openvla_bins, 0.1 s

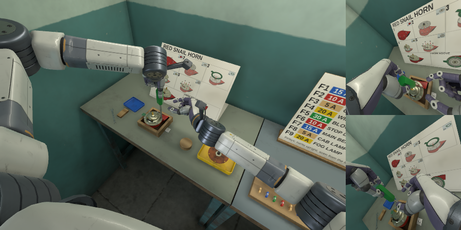R 2 -42 685, -85 -10 51, 44 -66 60, 19, tips 15 23 124, 16 70 125, 6 44 74, -10 40 66, -21 39 59. L -56 -93 674, 0 68 73, 19 72 -67, 11, tips 16 -28 124, 16 -64 125, 7 -45 62, -10 -43 56, -22 -41 51. Base. Head 24 48. Camera 646, 0 -67 -74

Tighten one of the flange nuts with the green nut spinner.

128 128 128 128 128 128 57 128 127 128 128 130 129 128 128 128 128 128 128 128 128 128 129 128 128 128 153 158 0 128 128 128 128 128 128 128 128 128 128 128 128 128 128 128 128 128 128 128 128
